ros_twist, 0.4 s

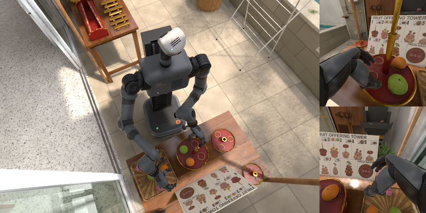R 642 -148 212, 2 55 -83, 100 -5 -1, 65, tips 16 6 124, 27 87 125, 6 88 124, -13 41 66. L 481 69 157, 42 -35 -84, -65 -76 -1, 60, tips 17 -9 124, 27 -85 125, 6 -86 125, -13 -40 66. Base. Camera 616 -182 1335, -36 8 -93, 28 96 -3

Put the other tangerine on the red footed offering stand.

right_twist: {linear: {x: 0.101, y: -0.079, z: 0.022}, angular: {x: 0.06, y: -0.01, z: 0.27}}
right_gripper: {position: 0.066}
right_thumb: {thumb_x: 0.000, thumb_y: 0.000, thumb_z: 0.000}
right_index: {index_x: 0.000, index_y: 0.000, index_z: 0.000}
right_middle: {middle_x: 0.000, middle_y: 0.000, middle_z: 0.000}
right_ring: {ring_x: 0.000, ring_y: 0.000, ring_z: 0.000}
left_twist: {linear: {x: -0.035, y: -0.200, z: 0.058}, angular: {x: -0.05, y: -0.06, z: -0.18}}
left_gripper: {position: 0.063}
left_thumb: {thumb_x: 0.000, thumb_y: 0.000, thumb_z: 0.000}
left_index: {index_x: 0.000, index_y: 0.000, index_z: 0.000}
left_middle: {middle_x: 0.000, middle_y: 0.000, middle_z: 0.000}
left_ring: {ring_x: 0.000, ring_y: 0.000, ring_z: 0.000}
cmd_vel: {linear: {x: 0.000, y: 0.000}, angular: {z: 0.000}}
